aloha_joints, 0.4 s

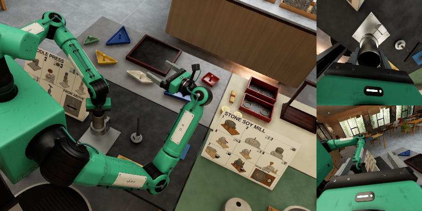R joints 44 24 -5 99 -67 87 -35, 583 -163 574, -4 100 -7, 100 4 -9, 110. L joints 83 20 -107 115 74 -77 -30, 424 15 213, 1 2 -100, 78 -63 0, 57. Torso joints 793. Base. Camera -114 -615 1337, 56 33 -76, 66 -73 17
[1.442, 0.347, -1.863, 2.014, 1.294, -1.343, -0.530, 0.52, 0.760, 0.423, -0.079, 1.731, -1.175, 1.515, -0.610, 1.00, 0.793, 0.000, 0.000, 0.000]

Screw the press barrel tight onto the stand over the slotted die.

[1.512, 0.320, -1.935, 2.017, 1.327, -1.273, -1.417, 0.43, 0.760, 0.424, -0.078, 1.733, -1.174, 1.515, -0.609, 1.00, 0.793, 0.000, 0.000, 0.000]
